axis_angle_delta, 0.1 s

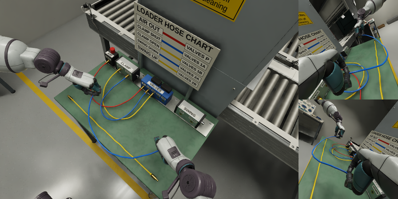R 670 -266 991, 14 26 -96, 42 86 30, 0, tips 24 48 134, 28 63 135, 9 55 81. L 666 153 988, 14 -24 -96, -51 81 -28, 0, tips 24 -49 133, 28 -63 135, 8 -56 78. Base. Camera 461 -324 1746, 42 29 -86, 65 -76 6

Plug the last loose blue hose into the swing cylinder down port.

right position: 2.9 -0.5 0.7; rotation: 0.32 -0.25 0.91 8.1; thumb: 0.2 1.8 -1.1; index: 0.3 -1.7 -1.2; middle: 0.0 0.1 -0.1
left position: 2.2 -3.3 0.5; rotation: -0.21 -0.29 -0.93 9.6; thumb: 0.3 -1.9 -1.1; index: 0.4 1.7 -1.1; middle: 0.0 0.0 0.0
base: 0.0 0.0 0.0
